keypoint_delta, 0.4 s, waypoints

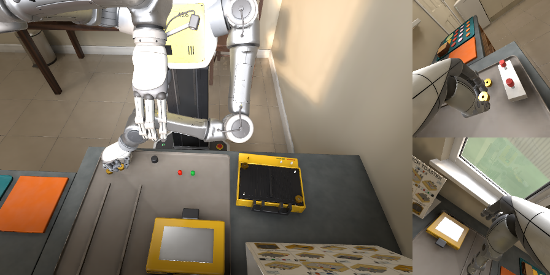R -97 393 392, 0 100 0, -4 0 -100, 104, tips 9 -10 133, 25 112 135, 7 113 135, -11 113 131. L -325 781 509, 0 100 0, 98 0 19, 17, tips 16 -33 135, 25 -67 135, 7 -67 136, -11 -45 62. Base. Camera 836, 0 77 64, 100 0 0

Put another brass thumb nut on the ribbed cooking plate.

R500500500 L513472497485499499515499503t500489497i500503499m500507497r500499499 B500500500
